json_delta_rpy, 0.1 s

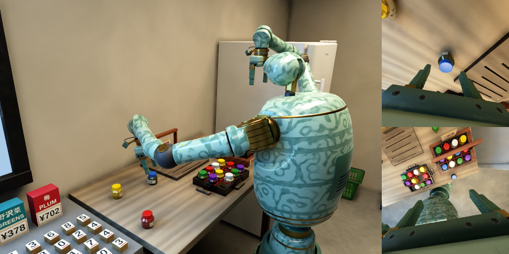R 332 -169 451, 0 0 -100, 0 -100 0, 110. L 552 324 80, -23 -13 -97, 47 -88 0, 68. Base. Camera -373 994 642, 67 -67 -31, -70 -71 1

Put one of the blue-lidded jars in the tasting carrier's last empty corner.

{"left": {"position": {"x": -0.4, "y": -0.4, "z": -9.4}, "rotation": {"roll": 0.2, "pitch": -0.3, "yaw": 0.0}}}
